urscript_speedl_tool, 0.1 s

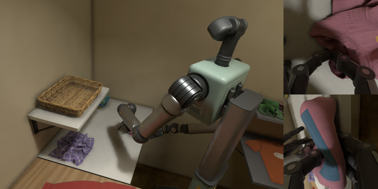R 165 1008 1066, -80 54 27, 52 84 -15, 7, tips 0 -14 145, 23 7 147, 0 11 147, -23 7 147. L 36 1009 1074, 4 99 15, 93 2 -37, 0, tips 0 9 146, 23 -79 145, 0 -5 147, -23 -78 145. Base. Camera 1833, 7 53 84, 99 -13 0

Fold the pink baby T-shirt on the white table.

speedl(in_tool([0.000, -0.008, 0.001, 0.00, 0.00, 0.00]), a=5) # right
rq_move(255) # right
set_thumb([0.000, -0.014, -0.007]) # right
set_index([0.000, 0.010, 0.005]) # right
set_middle([0.000, 0.000, 0.000]) # right
set_ring([0.000, 0.000, 0.000]) # right
speedl(in_tool([0.011, -0.003, -0.004, 0.00, 0.00, 0.00]), a=5) # left
rq_move(254) # left
set_thumb([0.000, 0.000, 0.000]) # left
set_index([0.000, 0.000, 0.000]) # left
set_middle([0.000, 0.000, 0.000]) # left
set_ring([0.000, 0.000, 0.000]) # left
set_base([0.000, 0.000, 0.00])
